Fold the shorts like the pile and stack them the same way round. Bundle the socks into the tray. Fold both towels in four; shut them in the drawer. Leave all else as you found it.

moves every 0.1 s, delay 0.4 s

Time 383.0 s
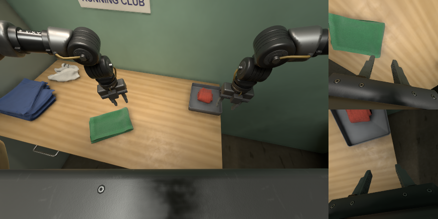C557 R571621331500600500596500474060e623529309 L449624342505600501595495530047e392534322 E500557

R497493499 L536491514500502502500e544486506
R498495499 L527494510
R499497500 L513496505
L504499502500500500500
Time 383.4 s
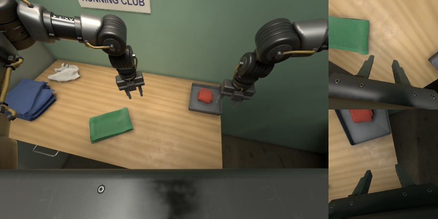C557 R569617330500600500596500474060e621526308 L467619348501600500596499527050e413527328 E500557

hold
R499501500
hold
hold
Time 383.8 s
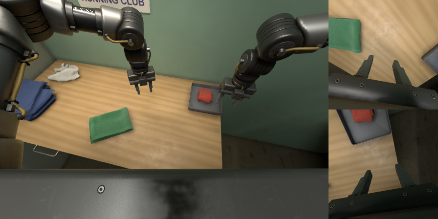C557 R569615330500600500596500474060e621524308 L474617351500600500596500526050e422525329 E500557

hold
B500500504
B500500510
B500500519
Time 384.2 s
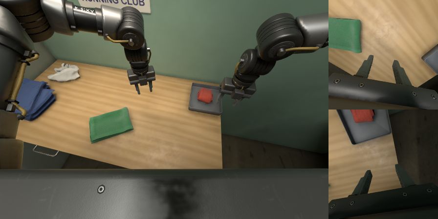C557 R569615331500600500596500474060e621524308 L474617351500600500596500526050e422526329 E500557

B500500527
B500500535
R498501500 B500500543
L498501499 B500500550
